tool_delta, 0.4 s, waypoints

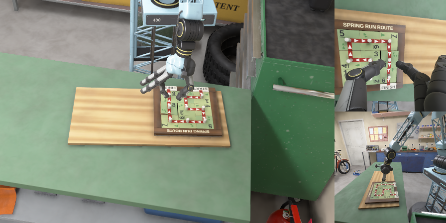R 112 1208 1226, -14 95 -26, -99 -15 1, 29, tips 0 -27 176, 30 123 159, 0 25 178, -30 125 157. Base. Camera 1320, 5 73 68, 100 -7 0

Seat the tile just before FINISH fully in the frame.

R493497526499501495499t500500500i500503497m500500499r500499500 B500500500
